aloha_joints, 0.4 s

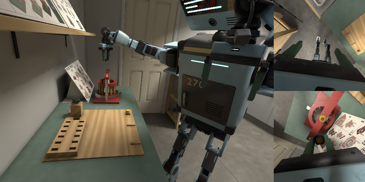R joints 94 103 -58 64 -96 110 -139, 194 -785 320, 0 2 -100, 98 18 1, 33. L joints 116 36 -68 108 107 -114 78, 402 159 384, 0 0 -100, 0 -100 0, 110. Torso joints 481. Base. Camera 852 258 494, -67 -66 -34, -72 69 8
[2.018, 0.623, -1.179, 1.885, 1.873, -1.985, 1.353, 1.00, 1.646, 1.800, -1.012, 1.125, -1.671, 1.921, -2.428, 0.30, 0.481, 0.000, 0.000, 0.000]

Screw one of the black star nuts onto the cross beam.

[2.014, 0.624, -1.180, 1.885, 1.871, -1.984, 1.351, 1.00, 1.416, 1.807, -0.931, 0.844, -1.633, 1.801, -2.683, 0.00, 0.481, 0.000, 0.000, 0.000]
